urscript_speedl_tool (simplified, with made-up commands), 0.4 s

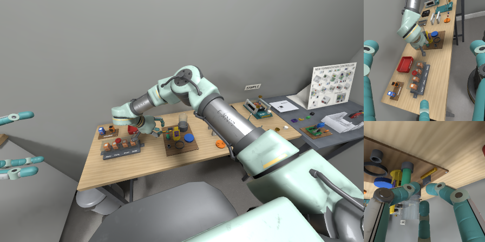R -123 499 447, 41 81 42, -34 -29 89, 21, tips 0 -17 148, 10 6 147, -23 13 146. L -371 258 167, 70 42 58, 67 -9 -74, 142, tips 0 82 147, 71 -41 147, -71 -41 147. Base. Camera 581, 0 70 72, 100 0 0

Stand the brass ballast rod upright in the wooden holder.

right: speedl(in_tool([-0.010, 0.016, 0.008, 0.14, 0.16, 1.14]), a=5)
right: rq_move(218)
right: set_thumb([0.000, 0.000, 0.000])
right: set_index([0.000, 0.000, 0.000])
right: set_middle([0.000, 0.000, 0.000])
left: speedl(in_tool([0.000, 0.000, 0.000, 0.00, 0.00, 0.00]), a=5)
left: rq_move(0)
left: set_thumb([0.000, 0.000, 0.000])
left: set_index([0.000, 0.000, 0.000])
left: set_middle([0.000, 0.000, 0.000])
set_base([0.000, 0.000, 0.000])
